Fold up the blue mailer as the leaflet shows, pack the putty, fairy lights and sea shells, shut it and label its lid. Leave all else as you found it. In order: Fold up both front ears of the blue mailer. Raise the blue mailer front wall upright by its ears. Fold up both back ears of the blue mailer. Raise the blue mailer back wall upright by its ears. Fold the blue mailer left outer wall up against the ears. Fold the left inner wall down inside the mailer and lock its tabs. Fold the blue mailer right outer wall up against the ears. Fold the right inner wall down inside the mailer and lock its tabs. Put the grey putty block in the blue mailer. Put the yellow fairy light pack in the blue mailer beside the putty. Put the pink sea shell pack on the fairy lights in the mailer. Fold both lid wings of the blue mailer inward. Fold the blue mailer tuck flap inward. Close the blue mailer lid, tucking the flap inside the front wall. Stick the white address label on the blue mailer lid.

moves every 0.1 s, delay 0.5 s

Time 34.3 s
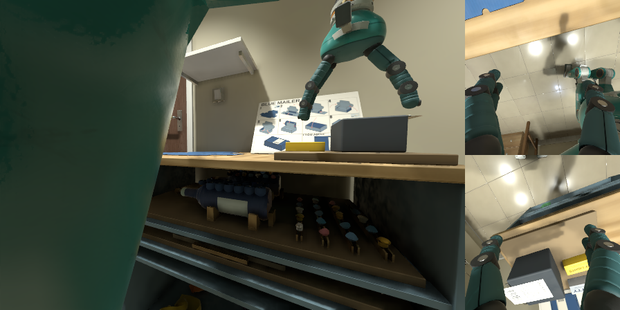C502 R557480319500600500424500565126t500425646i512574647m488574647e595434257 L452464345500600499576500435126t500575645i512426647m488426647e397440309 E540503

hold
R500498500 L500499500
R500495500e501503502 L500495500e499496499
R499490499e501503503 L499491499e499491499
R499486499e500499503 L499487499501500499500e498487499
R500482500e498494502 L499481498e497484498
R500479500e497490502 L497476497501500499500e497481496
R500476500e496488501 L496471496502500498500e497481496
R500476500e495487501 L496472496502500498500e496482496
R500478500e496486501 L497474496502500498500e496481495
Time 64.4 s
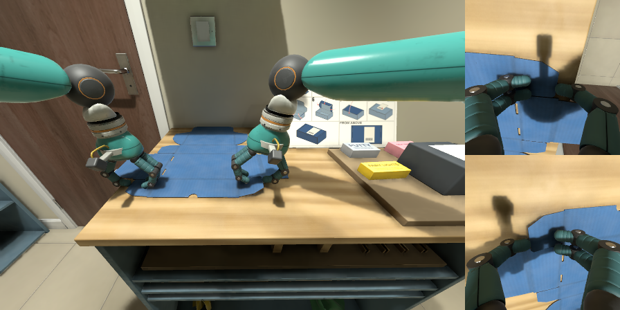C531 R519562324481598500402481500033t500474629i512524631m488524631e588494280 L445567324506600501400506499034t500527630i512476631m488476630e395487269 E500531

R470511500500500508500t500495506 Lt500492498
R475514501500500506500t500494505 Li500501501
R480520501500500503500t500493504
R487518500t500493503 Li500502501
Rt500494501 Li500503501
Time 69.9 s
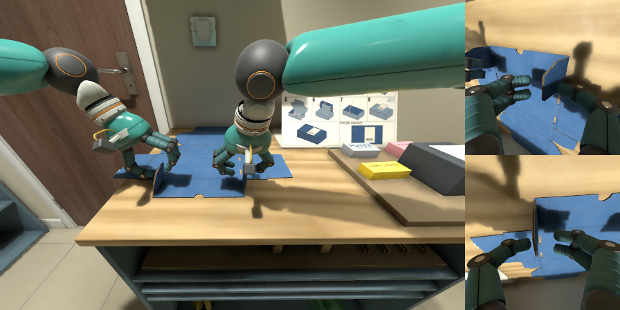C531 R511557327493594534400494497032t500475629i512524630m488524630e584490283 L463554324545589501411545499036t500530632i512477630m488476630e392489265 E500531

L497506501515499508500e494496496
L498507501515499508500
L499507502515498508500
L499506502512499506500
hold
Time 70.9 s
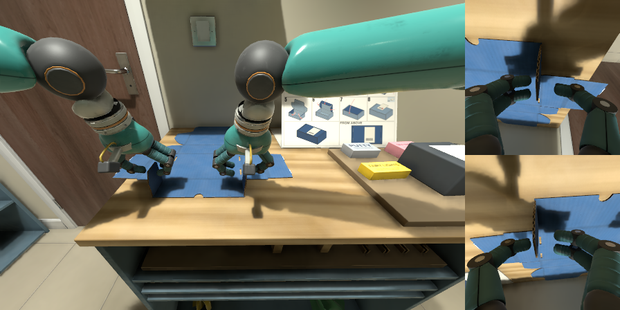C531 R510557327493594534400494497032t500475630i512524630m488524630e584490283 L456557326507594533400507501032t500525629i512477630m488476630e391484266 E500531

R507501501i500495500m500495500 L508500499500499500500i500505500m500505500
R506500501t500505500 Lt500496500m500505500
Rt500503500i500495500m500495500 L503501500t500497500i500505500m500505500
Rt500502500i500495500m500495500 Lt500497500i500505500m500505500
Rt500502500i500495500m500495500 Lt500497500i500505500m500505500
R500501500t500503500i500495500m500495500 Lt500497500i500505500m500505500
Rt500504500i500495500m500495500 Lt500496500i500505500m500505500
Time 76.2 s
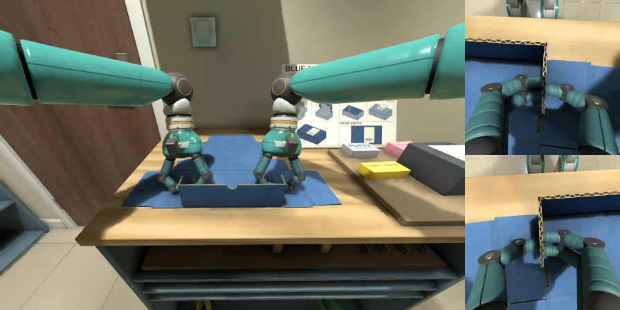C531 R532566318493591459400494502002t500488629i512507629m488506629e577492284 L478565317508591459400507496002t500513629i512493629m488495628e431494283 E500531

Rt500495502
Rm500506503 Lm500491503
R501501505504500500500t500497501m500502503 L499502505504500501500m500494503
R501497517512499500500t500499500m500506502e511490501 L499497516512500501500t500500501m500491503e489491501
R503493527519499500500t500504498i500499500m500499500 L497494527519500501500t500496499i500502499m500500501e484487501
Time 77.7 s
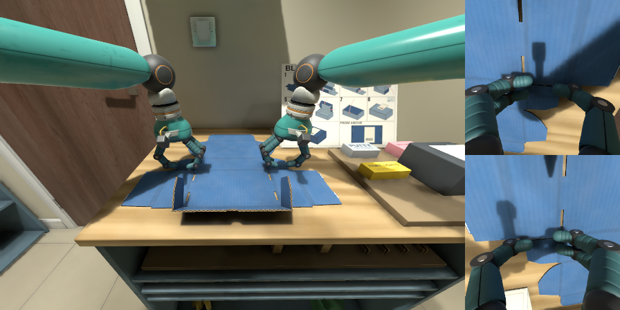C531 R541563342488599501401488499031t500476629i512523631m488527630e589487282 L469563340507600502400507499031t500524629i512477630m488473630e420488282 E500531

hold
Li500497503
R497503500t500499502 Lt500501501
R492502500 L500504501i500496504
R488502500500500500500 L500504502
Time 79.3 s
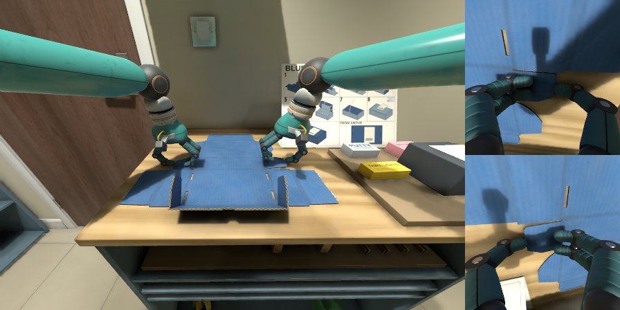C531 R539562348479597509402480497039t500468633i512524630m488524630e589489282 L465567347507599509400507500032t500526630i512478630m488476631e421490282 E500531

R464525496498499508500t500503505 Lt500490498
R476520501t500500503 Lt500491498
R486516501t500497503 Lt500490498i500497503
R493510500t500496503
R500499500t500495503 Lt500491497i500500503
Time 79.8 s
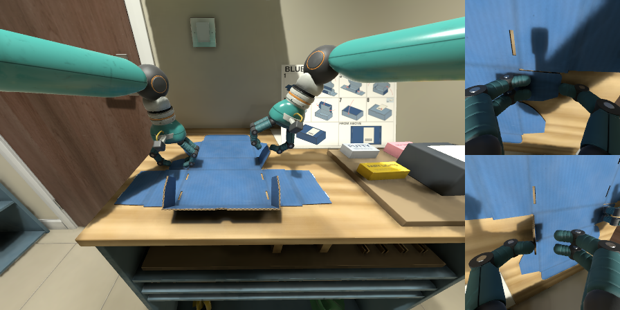C531 R526555348458590508409458494025t500481623i512524630m488524630e590489281 L464567348506599509400507499039t500531631i512475631m488476631e421490282 E500531

R507489500t500494503 L504506498500500499500i500501503
R515480501t500494502 Lt500491496i500503503
R521478501e521486499 L501506498500500499500i500504502
R522483500500500497500t500498499 Lt500492496i500505502
R520490501500501491500 L501506498500500499500i500506502
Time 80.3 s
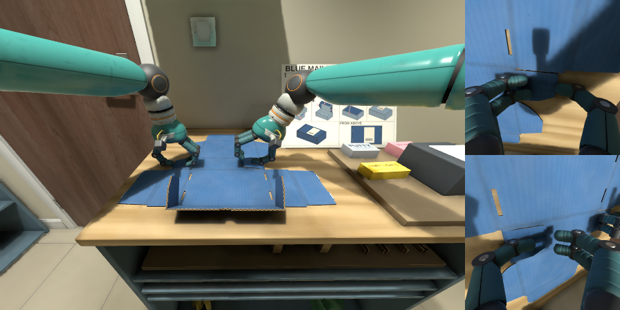C531 R516563347454588508411454495026t500481628i512524630m488524630e582496282 L465566348507599509400507500037t500527631i512471631m488476631e421490282 E500531

R514496501499501487500t500500499 Lt500492496i500507501
R508500501499501484500 L502505498499500499500t500492495i500508500
R503509501500501483500 L502505498499500499500i500509500
R499525501501501483500 L501504498500500499500t500494496i500508500
R496535500500502484500 L501504498500501499500
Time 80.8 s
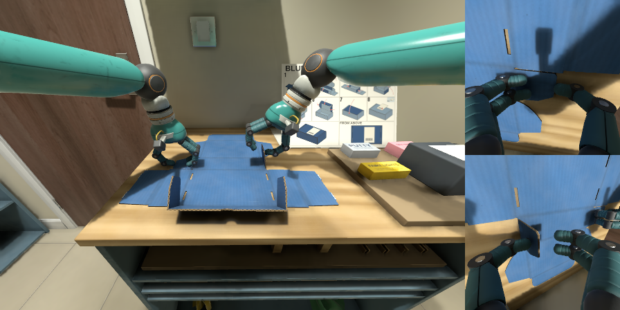C531 R526554347457590508410457495032t500475630i512524630m488524630e590490281 L465566348510599509401510500035t500525630i512470632m488476631e420491281 E500531

R495533500500502485500 Lt500496497i500505500
R496522500500501489500 L501503499500500499500t500497498
R498511500500500494500
Lt500498499i500502500
Lt500499500
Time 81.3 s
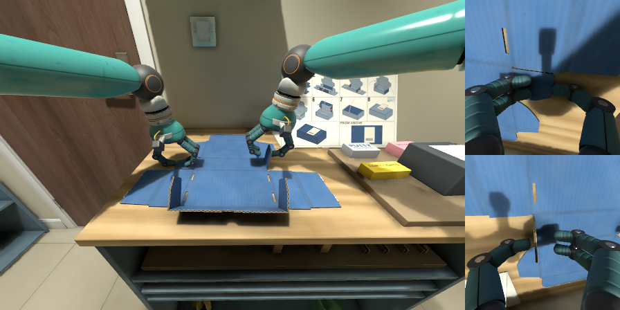C531 R529560347485599508401485497032t500474630i512524630m488524630e583486284 L465566347514599509401514500029t500522628i512476631m488476631e419491281 E500531

Ri500501502 Li500500499
Ri500502503 L503503499t500501500i500499500
L506503500499502501500
L510502500t500501501i500498501
Ri500503504 L512501501500502500500t500501501i500497501
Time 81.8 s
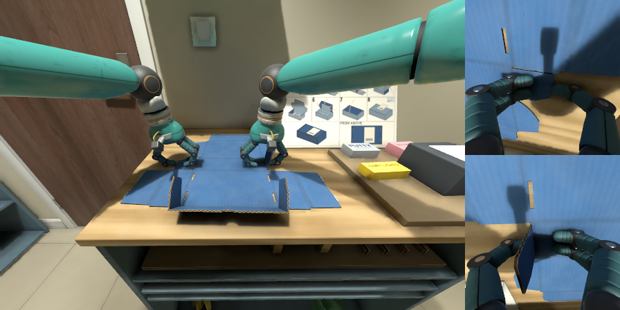C531 R528567348498600508400499498032t500474630i512523629m488524630e571489286 L465567347515598509401515500027t500522628i512479631m488476631e418492280 E500531

Rt500501500 L511500501500502500500t500500502i500497501
L509496500500501499500i500498500
Ri500506505 L508490500500501496500t500497501
Rm500501500 L509485500499501492500t500495499
Ri500507505 L513483499499501488500e490495498
Rt500502499i500508505 L518483498500502485500t500492497
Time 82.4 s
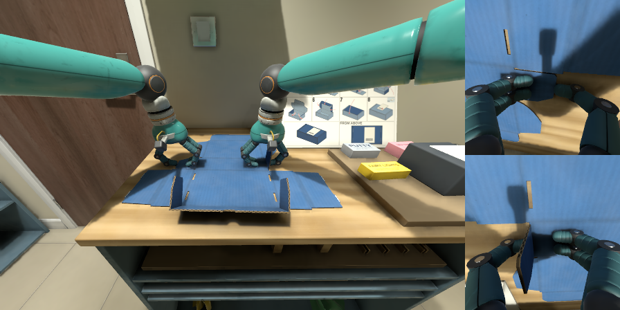C531 R528567348499600509400499498031t500474630i512522629m488523630e572489286 L468567348514599509401514502032t500526628i512478631m488476631e421492281 E500531

Ri500509505 L525484499500502484500t500491497
Ri500510505 L534489498499502486500t500489496
Rt500506498i500511506 L540498497499502488500t500488497
Rt500509497 L544511496499502489500t500489499
Rt500510496i500511505 L537526496498501492500t500497506
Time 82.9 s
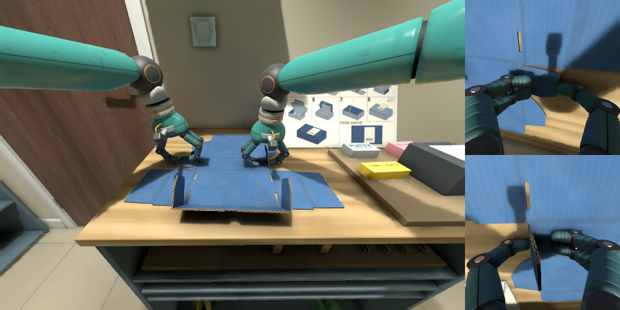C531 R529567348499600509400499499032t500474630i512521629m488524630e572488286 L470561348523597508403523503037t500530632i512476631m488476631e418490281 E500531

Rt500510496 L524524500t500501504
R498499498498500501500t500510496i500509506 L514516501t500503503
R503488496494501502500t500510496 L507510500t500505503
R506478496489502502500 Lt500506503
R506477496485502503500t500508495i500504503 Lt500506503
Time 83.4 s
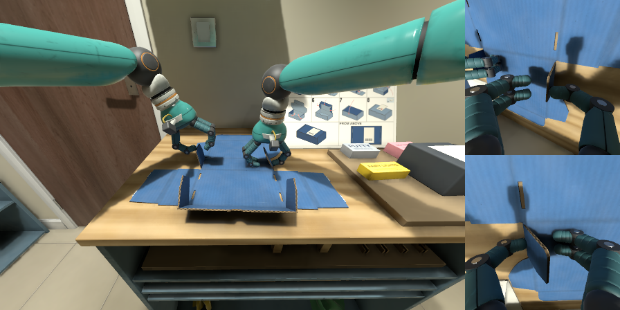C531 R529567348499600509400499499037t500470631i512523630m488524630e572489286 L485556347544590507410543506025t500518625i512476631m488476631e420493281 E500531

R503483496486501503500t500504496i500500501 L497501499t500506503
R500492497t500499500i500494497 L491491500500501498500t500506503
R500497499498500500500t500494503i500493496 L484481500t500506502
Ri500494496 L478477500500500500500t500504500
Rt500495502i500496498 L477482500500499504500t500500499
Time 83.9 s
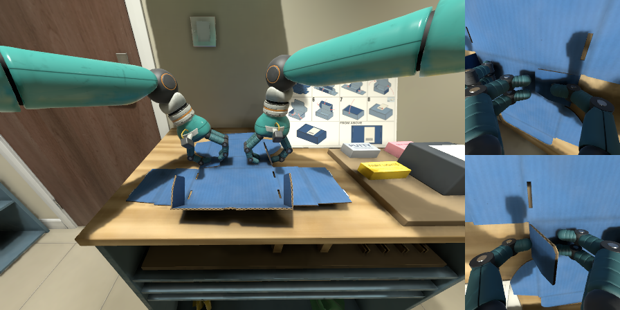C531 R530562347496600499400496501033t500478629i512531634m488524630e572486287 L492562347546588507411546505028t500520628i512476631m488476631e427497281 E500531

L481490500500499509500t500498498
L487497500499499514500e503483507
L491501500499499516500t500498499e511483509
L494503499496499516500
L496506498491500514500
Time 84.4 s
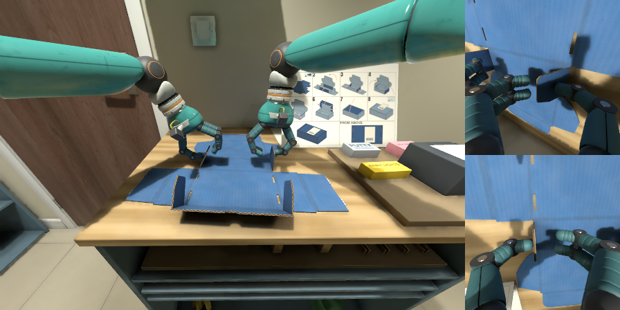C531 R531557345493599486400493503031t500477629i512526632m488524630e567484287 L486555347547588507412546506035t500527631i512476631m488476631e420494280 E500531

L497509498487500512500
L498510497486500511500
L499507497488500509500
L499504498494501505500
L499502499
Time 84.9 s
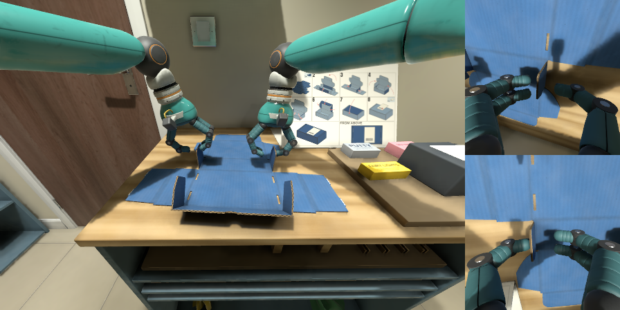C531 R531557345493599486400493502032t500475629i512524631m488524630e567484287 L479553347524597506403524503033t500525630i512476631m488476631e422486283 E500531

hold
hold
hold
hold
R500502500
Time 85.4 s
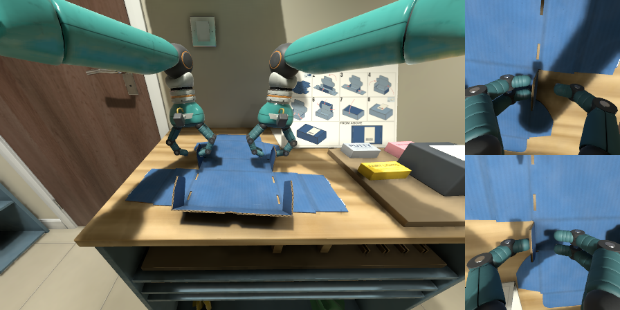C531 R531557345493599486400493503032t500475629i512524631m488524630e567484287 L477557346507599486400507501032t500525630i512476631m488476631e443484287 E500531

L500501500
hold
L501501500
hold
R501500499t500503500i500496500m500497500 L501500500t500497500i500504500m500504500
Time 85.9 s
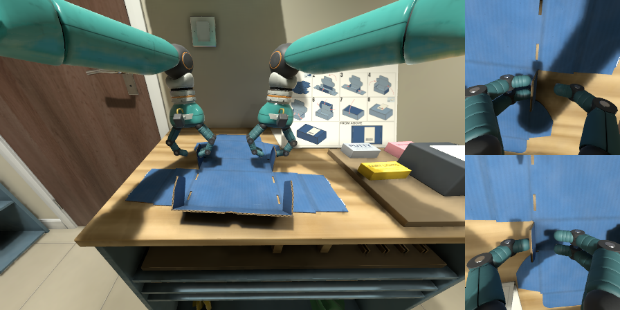C531 R531557345493599486400493503032t500475629i512524631m488524630e567484287 L477557346507599486400507501032t500525630i512476631m488476631e443484287 E500531

R507500496500502500500t500505500i500495500m500495500 L506500500500501500500t500496500i500505500m500505500
R512501493500504500500i500495500 L511500501500503500500t500496500i500505500m500505500
R510501495t500504500i500495500m500495500 L510500501500503500500t500497500i500505500m500505500
R504500498i500495500m500495500 Lt500497500i500505500m500505500
Rt500502500i500495500m500495500 Lt500497500i500505500m500505500
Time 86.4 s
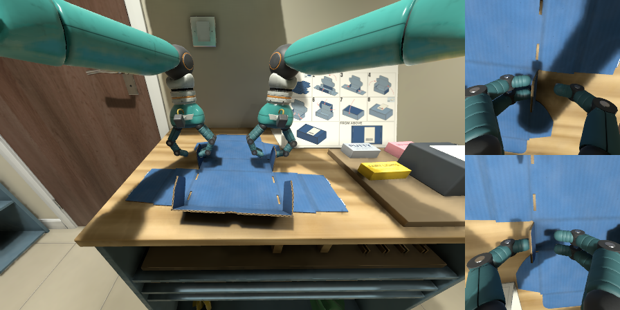C531 R531558345493599486400493503032t500475629i512524631m488524630e566484287 L477557346507599486400507501032t500525630i512476631m488476631e444485287 E500531

Rt500503500i500495500m500495500 L499501500t500497500i500505500m500505500
Rt500503500i500495500m500495500 Lt500496500i500505500m500505500
Rt500504500i500495500m500495500 Lt500496500i500505500m500505500
Rt500504500i500495500m500495500 Lt500496500i500505500m500505500
Rt500504500i500495500m500495500 Lt500496500i500505500m500505500
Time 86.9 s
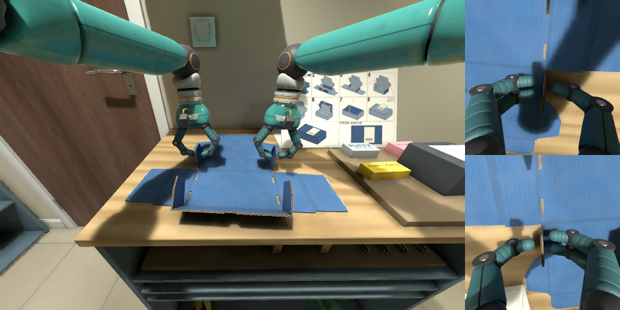C531 R535558343493599487400493506019t500480629i512517631m488517630e573485286 L481557346506599486400507505020t500520630i512483631m488483631e448484287 E500531

Rt500504500i500495500m500495500 Lt500496500i500505500m500505500
Rt500504500i500495500m500495500 Lt500495500i500505500m500505500
Rt500505500m500496500 Lt500495500
Rt500500499i500499499m500500499 Lt500498499i500502499m500502499
Rt500505496i500496496m500497497 Lt500493495i500506496m500506496
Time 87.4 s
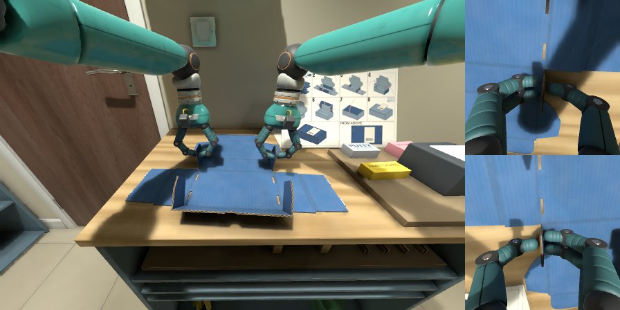C531 R535558343493599487400493506008t500485630i512510631m488510630e574485286 L481557346507599486400507505008t500515630i512490631m488490631e448484287 E500531

Rt500510493i500491494m500492495 Lt500488491i500510493m500510493
R499500500t500514490i500488492m500489493 Lt500486489i500511492m500512491
R495499505502498500500i500489493m500490494 L495499500503497500500t500486490i500512493m500513492
R491499511505495500500i500488493m500489494 L489498500507494500500
R491499508510495499500e507495501 L489499498511495500500
R497499500514498499500 L495499496515498500500
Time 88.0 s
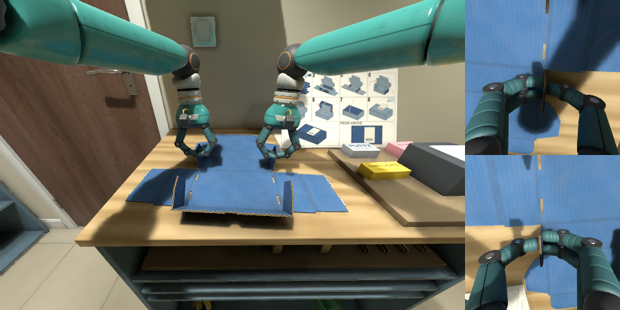C531 R535558343493599486400493506000t500489629i512506631m488506630e573485286 L481557346507599486400507505000t500511630i512495631m488494631e448484287 E500531

R502499495517500500500 L500498494516499500500
R503499493518500501500 L501498494517500500500e467496493
R502500492517500500500 L500499494517500500500
R501501492517500500500 L500500493517500500500
R501502492518500500500 L500501493517500501500
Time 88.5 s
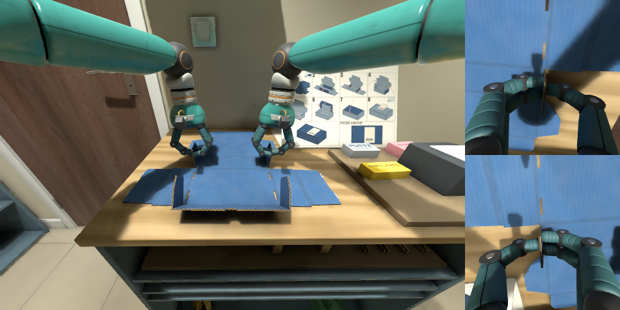C531 R532557346494600494400494500000t500490628i512505630m488505630e573484287 L478557346507600496400507500000t500510629i512495630m488495631e435485286 E500531

R501502492517500500500 L500501493516500500500
R500501495512500501500 L500500496511500500500
L500500499505500500500
hold
R501501500
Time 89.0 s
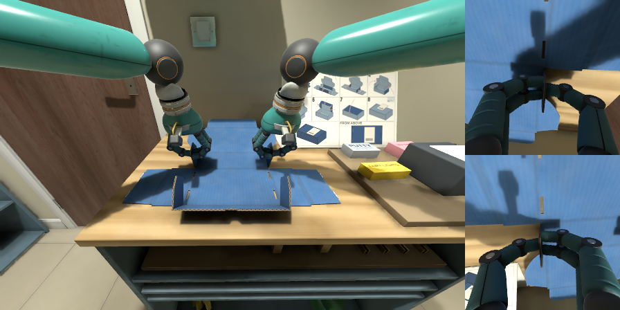C531 R532556343493596526400494497000t500490629i512505630m488505630e591483282 L478556343507596527400507501000t500510629i512495630m488495631e417484282 E500531

hold
hold
hold
L499499500
Rt500513492i500488494m500489492
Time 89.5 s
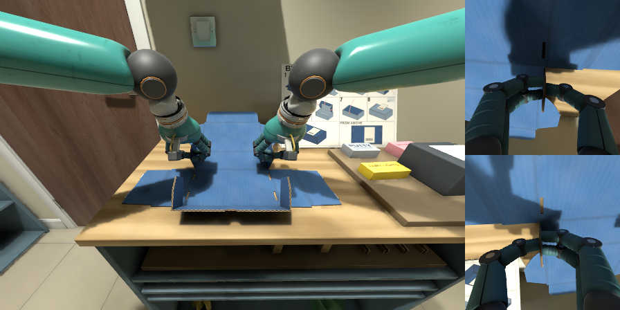C531 R532556342492590542400493496000t500490629i512505630m488505630e597484280 L478556341507590542400507503000t500510629i512495630m488495631e412485279 E500531

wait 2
R501506490503501499500 L500505491503500500500t500486491i500511494m500513490
R501511481504501499500 L500510482504501500500
R501516476498500500500 L500514478498501500500
R501522477490500500500 L500520478490500501500
R502527481485501499500 L499526482485499501500
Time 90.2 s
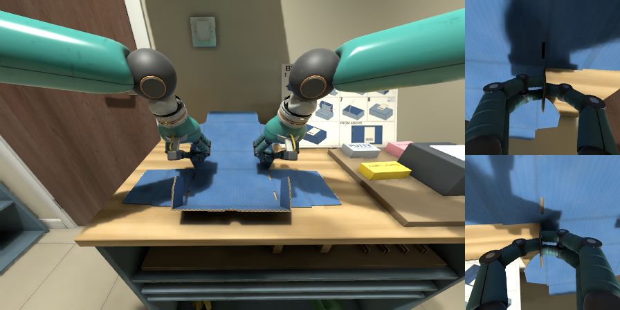C531 R532556341492591542400493496000t500490629i512505630m488505630e597484280 L478556341507591542400507503000t500510629i512495630m488495631e411485279 E500531

R502526486484501499500e492505504 L499526487484499500500
R502516492490501500500e495502503 L498517493489499500500
Li500512491m500513493
R502505498
hold
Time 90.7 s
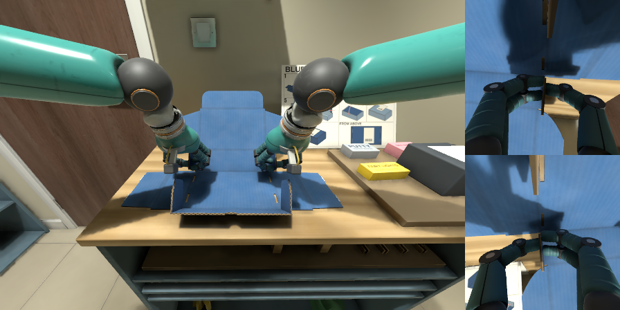C531 R532560334493591540400493497000t500490628i512505631m488506629e599486278 L478560334507591540400506504000t500510629i512495631m488495629e409488278 E500531

Rt500510494i500491494m500490495
Rt500503498i500497498m500496499
Rt500499500i500501500m500501500
Rt500498500i500502500m500502500
R502504498499500500500t500497500i500504501m500503500 Lt500487492i500513491m500513495
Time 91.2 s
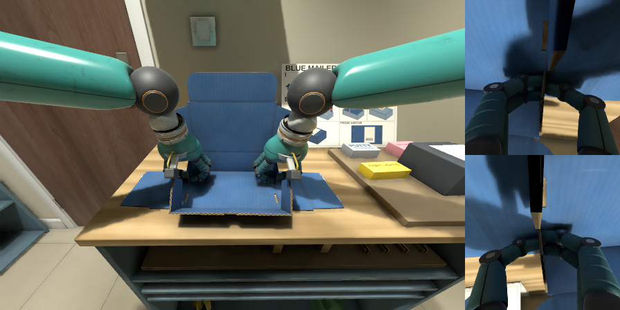C531 R532566330493596527400494498000t500490629i512504631m488506629e597487279 L478565330507596527400506502000t500510629i512495631m488494629e412489278 E500531

R501504499t500496500i500505501m500504500
Rt500487500i500514501m500514501
Rt500487501i500523501m500515501
Rt500487502i500524502m500512501 Li500513490
Rt500490503i500520502
Rt500492503i500514501
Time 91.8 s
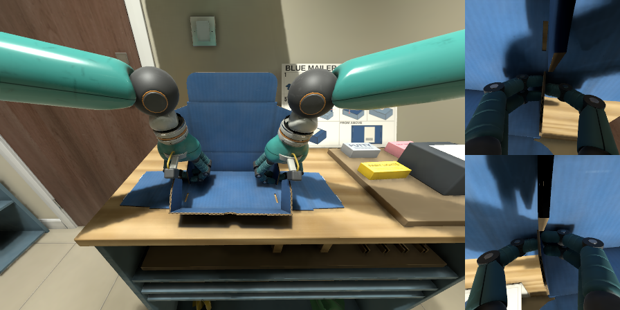C531 R532566329493596526400494498003t500487629i512506629m488509629e597487279 L478565330507596527400506502000t500510629i512495631m488494629e412489278 E500531

Rt500493503i500508501
R500499499i500504502
R501480497498500502500t500498502i500501501
R503460495496500505500t500502501i500494501
R506454494496503507500t500504499i500493500 Li500514489m500512494
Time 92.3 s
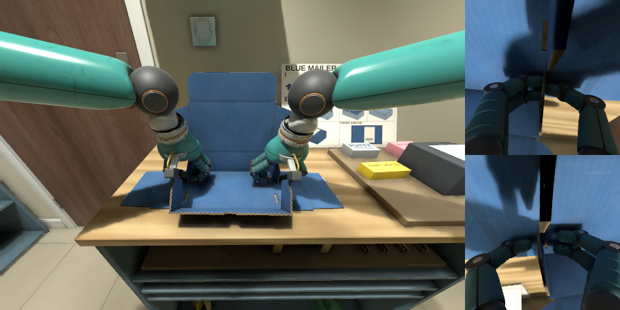C531 R532566329493596526400494498034t500475628i512529629m488523630e597487279 L478565330507596527400506502000t500510629i512495631m488495630e412489278 E500531

R508464492495508508500
R506479495493515509500i500495500 L499506497
R504491498492522510500t500498500i500499500
R504497498492525510500t500501499i500498499m500498499e508501494
R504497498492525510500t500501500i500497500m500501500
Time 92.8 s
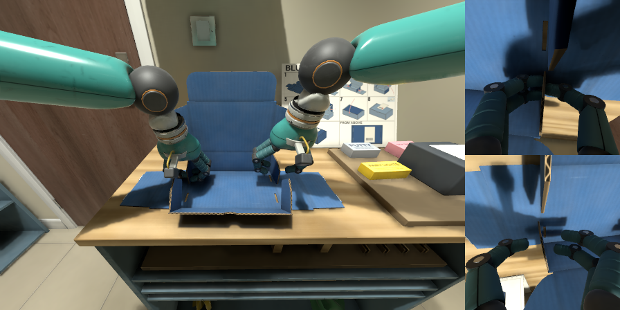C531 R533555327489597523401489499038t500472630i512532631m488524630e601482278 L478565330507596527400506502000t500510629i512495631m488495630e411489278 E500531

R504496498492525510500t500502499i500498499m500499500
R505498498492526510500t500501500i500498500m500501500
R506498498492526510500t500501500m500499500
R505498497492525511500t500500501m500501501
R505498497493525511500 Li500514488m500512495
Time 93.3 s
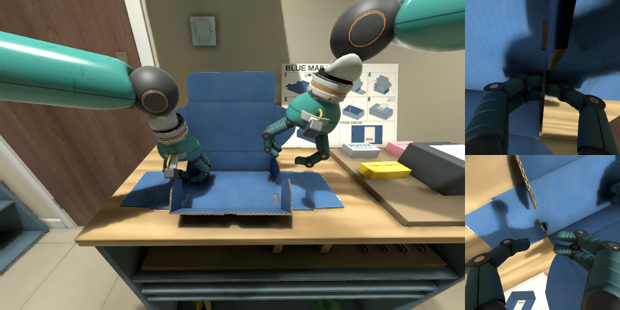C531 R536546325479596517410474536034t500474629i512527630m488523630e609479274 L478565330507596527400506502000t500510629i512495631m488495630e412489278 E500531

R506498497492525510500
R506498497492525510500
R506499497492525510500e512500488
R506499497492525510500
R506498497492525510500
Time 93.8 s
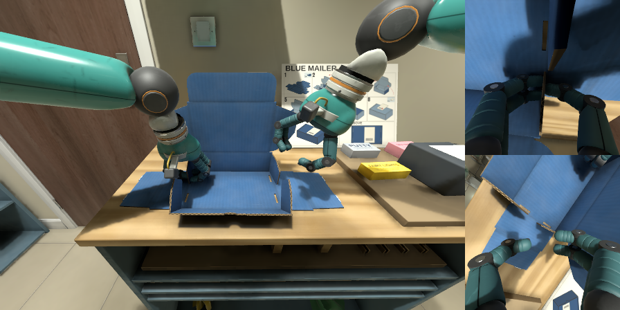C531 R539545323468593516444468576032t500475629i512525630m488523630e615481269 L478565330507596527400506502000t500510629i512495631m488495630e412489278 E500531

R506498497492525510500
R506498497492526510500
R506499496493526510500
R505498496493525511500 Lt500488493i500515487m500511495
R506498497492525511500
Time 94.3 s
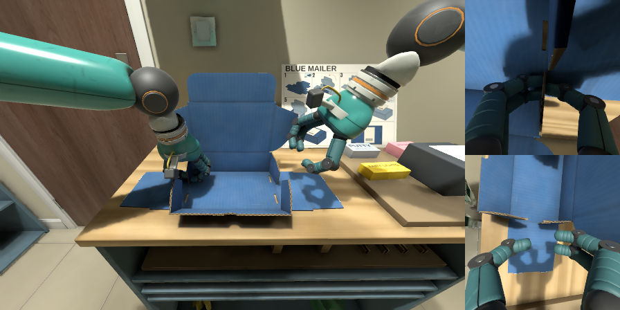C531 R542543321459589520492475596032t500475630i512524630m488524631e621482263 L478565330507596527400506502000t500510629i512495631m488495630e412489278 E500531

R505498497492524510500
R503500498495515506500
hold
hold
hold
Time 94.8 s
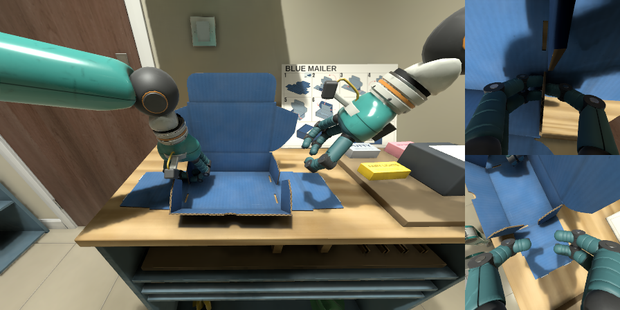C531 R545542320454584529542491590032t500475630i512524630m488524631e627484255 L478565330507596527400506502000t500510629i512495631m488495630e412489278 E500531

hold
hold
R499499500
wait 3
Rt500497502i500503503m500503502
Rt500479509i500520511m500521510
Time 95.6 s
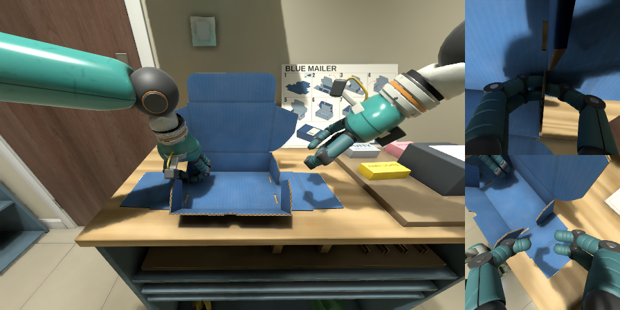C531 R546542319453582533558500582032t500475630i512524630m488524631e629485252 L478565330507596527400506502000t500510629i512495631m488495630e412489278 E500531

Rt500452509i500550511m500550510
Rt500437498i500568498m500568498 Li500516486
Rt500445489i500559487m500559487
hold
Rt500483490
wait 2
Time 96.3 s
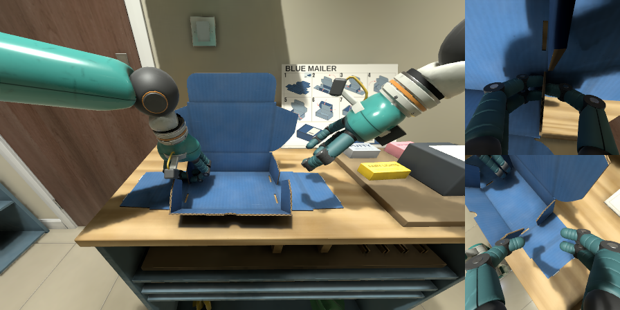C531 R546541319453582533558500582070t500456639i512543641m488543641e629485252 L478565330507596527400506502000t500510629i512495631m488495630e412489278 E500531

R499509500503492504500
R498518500506484508500
R499522500507482510500 L499506498
R499520501507482510500
R498520501507481510500
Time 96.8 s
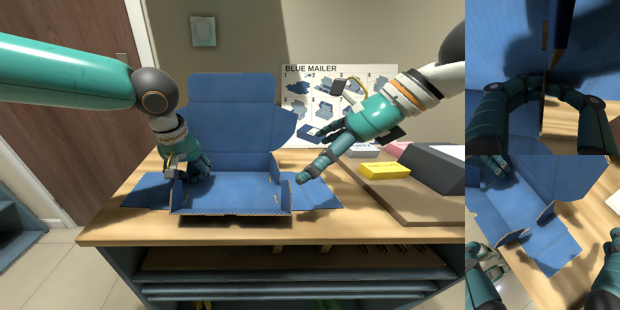C531 R546541319453582533558500582126t500399626i512601629m488599631e629485252 L478565330507596527400506502000t500510629i512495631m488495630e412489278 E500531

R495520501507481510500
R488521500506481511500
R480521500505482511500 Lt500488494i500516485m500510496
R473516500503486509500
R471511500502491506500e478516513
